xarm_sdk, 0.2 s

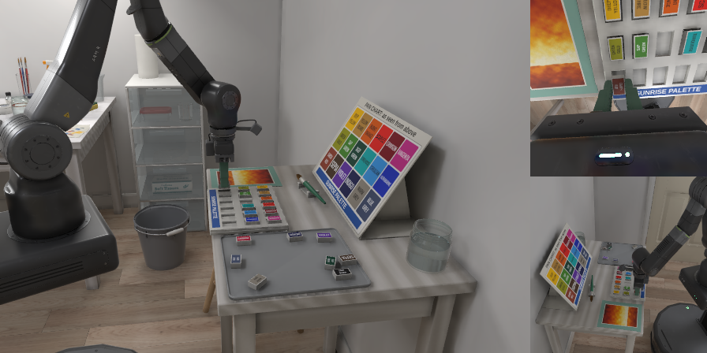R 486 -19 845, 1 0 -100, -41 -91 0, 19. Base. Camera 2 -936 1292, 51 77 -39, 83 -55 2
arm.set_servo_cartesian([485.6, -18.6, 845.2, -179.9, -0.4, -24.3])
arm.set_gripper_position(149)
base.move(0.0, 0.0, 0.0)

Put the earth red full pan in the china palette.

arm.set_servo_cartesian([485.9, -19.5, 838.2, -180.0, -0.3, -24.3])
arm.set_gripper_position(118)
base.move(-0.2, 0.1, 0.0)
